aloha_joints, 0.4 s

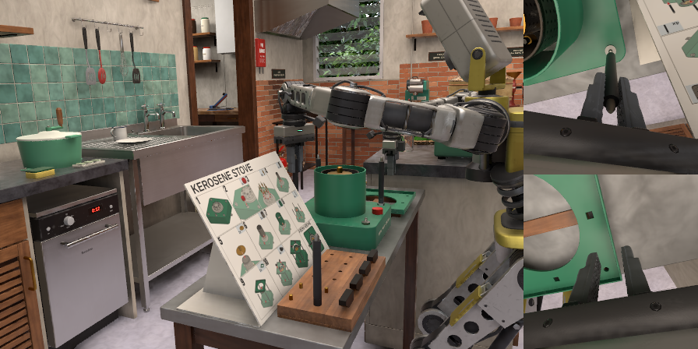R joints 116 82 -120 122 -89 85 40, 343 -349 868, 0 0 -100, -1 -100 0, 26. L joints 104 33 -95 80 101 -95 20, 512 170 969, 0 0 -100, 47 88 0, 15. Torso joints 333. Base. Camera 35 1324 1207, 44 -87 -20, -90 -44 -4
[1.817, 0.574, -1.652, 1.403, 1.763, -1.659, 0.343, 0.14, 2.018, 1.427, -2.089, 2.129, -1.559, 1.478, 0.692, 0.24, 0.333, 0.000, 0.000, 0.000]

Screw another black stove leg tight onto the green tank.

[1.830, 0.575, -1.702, 1.407, 1.784, -1.618, 0.843, 0.00, 2.019, 1.427, -2.089, 2.129, -1.558, 1.479, 0.692, 0.24, 0.333, 0.000, 0.000, 0.000]
